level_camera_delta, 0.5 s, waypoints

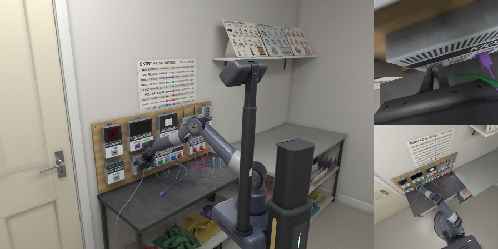R -293 722 1553, -41 81 42, 73 0 69, 15. Base. Camera 820, 0 27 96, 100 0 0

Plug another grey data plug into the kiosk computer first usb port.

R501500499500500500485 B500500500
